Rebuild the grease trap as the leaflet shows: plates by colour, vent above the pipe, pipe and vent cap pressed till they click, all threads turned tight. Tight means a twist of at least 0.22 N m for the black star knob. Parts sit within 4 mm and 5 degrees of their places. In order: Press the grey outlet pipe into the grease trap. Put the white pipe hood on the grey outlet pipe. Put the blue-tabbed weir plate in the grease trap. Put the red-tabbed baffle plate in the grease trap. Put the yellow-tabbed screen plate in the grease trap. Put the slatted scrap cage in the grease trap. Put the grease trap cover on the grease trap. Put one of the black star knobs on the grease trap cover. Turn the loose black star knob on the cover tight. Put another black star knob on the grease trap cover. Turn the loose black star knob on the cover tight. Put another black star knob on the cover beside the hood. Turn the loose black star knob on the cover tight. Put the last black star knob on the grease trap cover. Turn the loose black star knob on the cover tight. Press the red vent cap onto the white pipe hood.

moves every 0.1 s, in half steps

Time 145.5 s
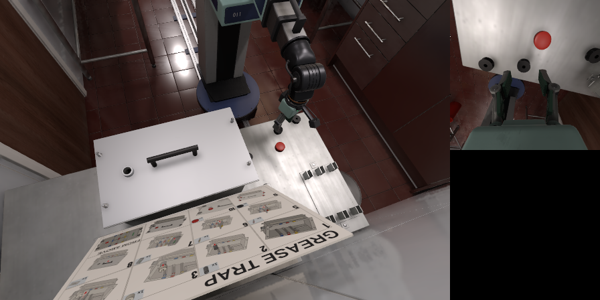C566 R564676357499600499421499439052e558616381

R502504501
hold
hold
hold
R499518502
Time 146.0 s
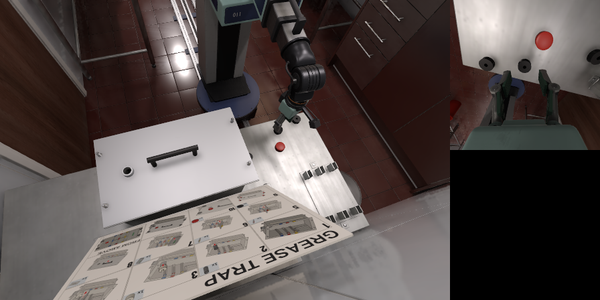C566 R564676357500600500422500438052e558616381

R499536504
R497552505
R499554504
R499550502
R501542502
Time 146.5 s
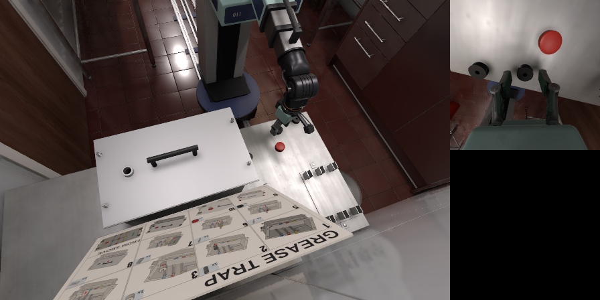C566 R564687358500600500422500438053e558624382

R500530500
R500518500
hold
hold
R500500500500500500460
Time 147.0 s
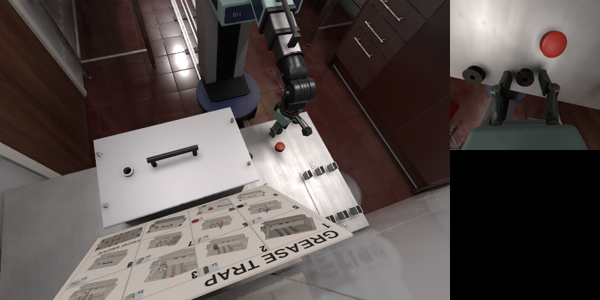C566 R564690358500600500422500438053e558628381

R500500500500500500460
R500500500500500500460
R500500500500500500460
R500500500500500500465
hold
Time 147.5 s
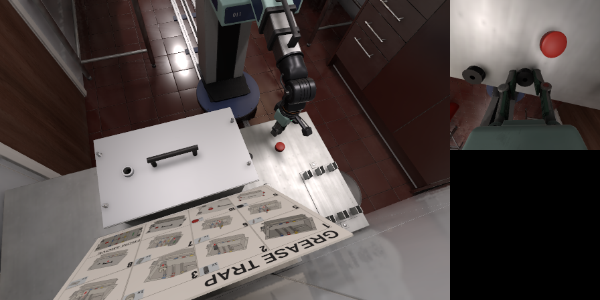C566 R564690358500600500422500438032e558628381

hold
hold
R500476500
R498452499500498500500
R485428492500488500500
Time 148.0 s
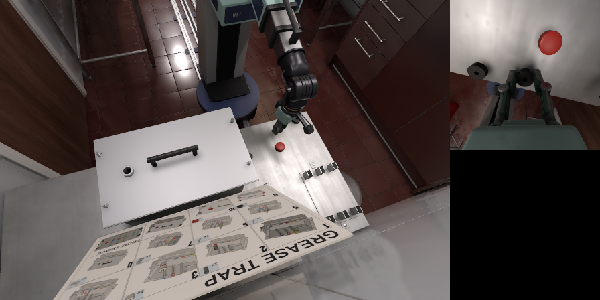C566 R564685358500600500422500437032e558625382

R472420481500478500500
R456426469502466499500
R443436460502458499500
R437446455502454499500
R437450453502452499500
